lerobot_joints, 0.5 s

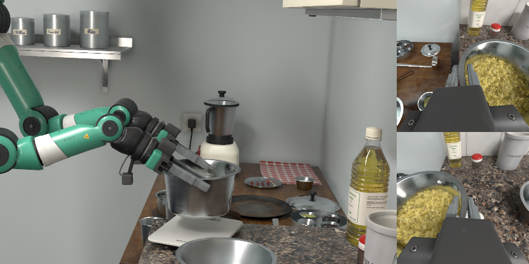R joints -14 25 85 -10 -50 20, 588 -86 298, 86 8 -50, 1 -99 -13, 18. L joints -14 25 85 -11 -50 20, 587 86 298, 87 -7 -50, -1 -99 13, 18. Torso joints 396. Base. Camera 602 -1451 683, -2 98 -19, 100 3 4
{"right_j1.pos": -14.1, "right_j2.pos": 24.8, "right_j3.pos": 84.9, "right_j4.pos": -10.2, "right_j5.pos": -50.4, "right_j6.pos": 19.8, "right_grip.pos": 22, "left_j1.pos": -14.3, "left_j2.pos": 24.7, "left_j3.pos": 85.0, "left_j4.pos": -10.7, "left_j5.pos": -50.2, "left_j6.pos": 20.5, "left_grip.pos": 22, "t1.pos": 396.3, "forward.pos": 0.0, "left.pos": 0.0, "turn_left.pos": 0.0}

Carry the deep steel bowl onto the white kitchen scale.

{"right_j1.pos": -9.5, "right_j2.pos": 22.4, "right_j3.pos": 85.1, "right_j4.pos": -5.3, "right_j5.pos": -47.6, "right_j6.pos": 14.5, "right_grip.pos": 0, "left_j1.pos": -19.1, "left_j2.pos": 25.4, "left_j3.pos": 80.3, "left_j4.pos": -16.9, "left_j5.pos": -47.5, "left_j6.pos": 27.6, "left_grip.pos": 0, "t1.pos": 396.7, "forward.pos": 0.0, "left.pos": -0.2, "turn_left.pos": 0.0}
